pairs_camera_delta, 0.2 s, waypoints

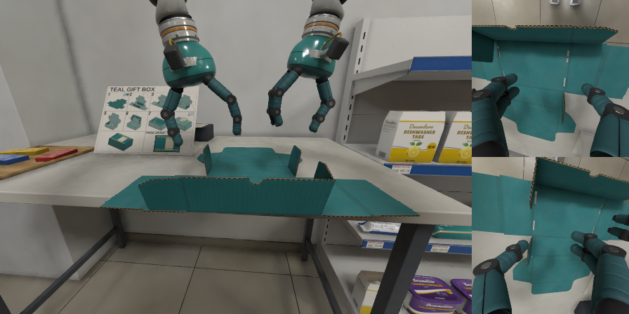R 123 -74 359, -18 94 27, -97 -13 -20, 67, tips 0 -44 145, 12 40 147, -12 40 147. L -57 -47 334, 21 93 31, -98 18 12, 101, tips 0 59 145, 12 -59 146, -12 -58 147. Base. Head 5 18. Camera 189, 0 -95 -30

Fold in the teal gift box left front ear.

R: position x=-25 y=+26 z=+22 rotation rx=+1.5 ry=-0.6 rz=-8.1 grip=-16 thumb thumb_x=+0 thumb_y=+12 thumb_z=-1 index index_x=+0 index_y=-14 index_z=-2 middle middle_x=+0 middle_y=-14 middle_z=-2 | L: position x=-25 y=+7 z=-44 rotation rx=-0.5 ry=-5.7 rz=-11.8 grip=+1 thumb thumb_x=+0 thumb_y=+1 thumb_z=+0 index index_x=+0 index_y=+1 index_z=+0 middle middle_x=+0 middle_y=+0 middle_z=+0 | base forward=+0 left=+0 turn_left=+0.0
